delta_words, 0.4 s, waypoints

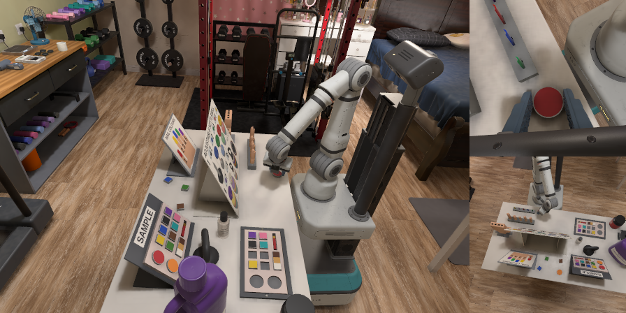R 230 786 976, 18 88 45, 93 0 -37, 40. Camera 1607, 3 59 81, 100 -5 0

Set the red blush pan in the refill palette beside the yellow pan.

R left 12 up 49 near 47 tipnear 1 ccw 15 close 5
